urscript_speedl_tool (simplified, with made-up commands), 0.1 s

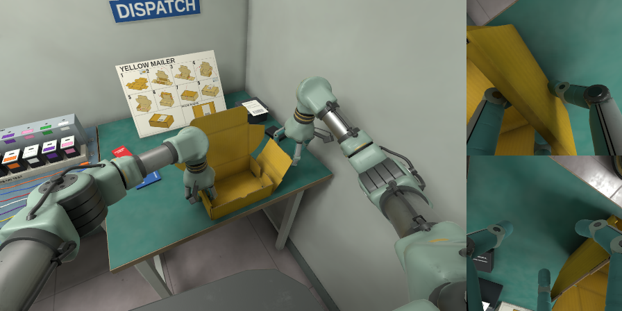R 198 526 562, -5 99 10, -90 0 -44, 84, tips 0 -50 146, 43 25 147, -43 25 147. L -96 608 433, 3 100 1, -89 4 -45, 4, tips 0 13 144, 5 -7 141, -5 -7 141. Base. Head -18 44. Camera 1430, 0 70 72, 100 0 0

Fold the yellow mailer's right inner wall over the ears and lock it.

right: speedl(in_tool([0.001, 0.122, -0.005, 0.00, 0.00, 0.00]), a=5)
right: rq_move(102)
right: set_thumb([0.000, 0.000, 0.000])
right: set_index([0.000, 0.000, 0.000])
right: set_middle([0.000, 0.000, 0.000])
left: speedl(in_tool([0.000, 0.000, 0.000, 0.00, 0.00, 0.00]), a=5)
left: rq_move(239)
left: set_thumb([0.000, 0.000, 0.000])
left: set_index([0.000, 0.000, 0.000])
left: set_middle([0.000, 0.000, 0.000])
set_base([0.000, 0.000, 0.00])
set_head([0.00, 0.00])
